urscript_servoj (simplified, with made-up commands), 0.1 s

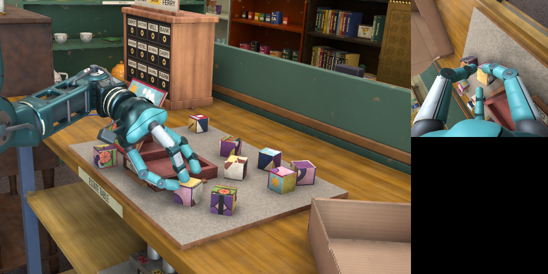R joints -50 -6 104 -83 -109 -74, 386 45 64, 55 -44 -71, -16 78 -61, 38, tips 0 -14 153, 12 7 153, -47 27 152. Torso joints 682. Base. Camera 241 -718 406, 23 92 -33, 97 -22 4
servoj([-0.8778, -0.1061, 1.8112, -1.4553, -1.9077, -1.2910])
rq_move(190)
set_thumb([0.000, -0.014, 0.153])
set_index([0.012, 0.007, 0.153])
set_middle([-0.047, 0.027, 0.152])
set_torso([0.682])
set_base([0.000, 0.000, 0.0000])

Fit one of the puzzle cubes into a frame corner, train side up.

servoj([-0.8778, -0.1054, 1.7554, -1.4360, -1.9002, -1.2330])
set_thumb([0.000, -0.013, 0.153])
set_base([0.000, 0.000, -0.0001])
